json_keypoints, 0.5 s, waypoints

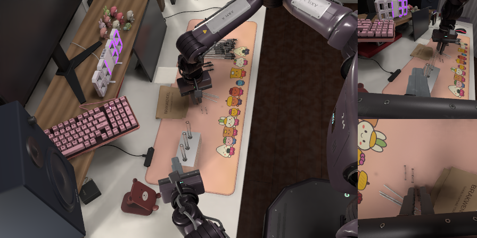R 553 -234 790, 0 0 -100, 88 47 0, 10. L 537 92 935, 41 -85 -34, -90 -43 0, 0. Base. Camera 309 517 1837, 23 -52 -82, -97 -22 -13
{"right": {"points": [553.0, -233.8, 910.3, 539.8, -241.0, 790.3, 565.9, -227.0, 790.2]}, "left": {"points": [488.0, 194.2, 975.6, 527.7, 88.2, 934.5, 545.7, 96.8, 934.5]}, "base": [0.0, 0.0, 0.000]}

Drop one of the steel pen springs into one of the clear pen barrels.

{"right": {"points": [557.2, -240.3, 886.7, 543.9, -247.8, 766.7, 570.0, -233.3, 766.6]}, "left": {"points": [487.8, 194.3, 975.7, 527.5, 88.3, 934.6, 545.6, 96.9, 934.6]}, "base": [-0.1, 0.3, 0.000]}
